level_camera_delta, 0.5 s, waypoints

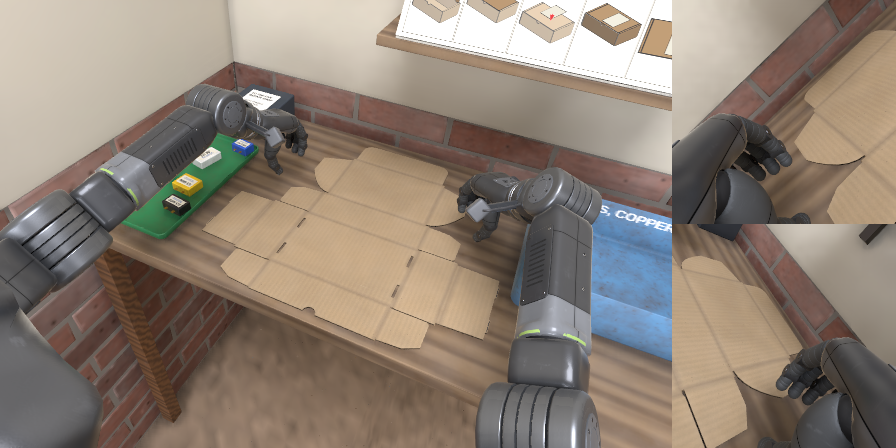R 261 542 609, -5 97 24, -21 -24 95, 46, tips 15 17 124, 21 77 125, 4 78 125, -12 78 122, -28 80 109. L -70 542 775, 14 97 19, -59 24 -77, 46, tips 15 -17 124, 21 -77 125, 4 -78 125, -12 -78 122, -27 -80 109. Base. Camera 614, 3 68 74, 100 -4 0

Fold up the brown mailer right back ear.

R498499499500500500501t500500500i500499500m500499500r500500500l500501500 L499499497500500500501t500500500i500501500m500501500r500500500l500499500 B500500500
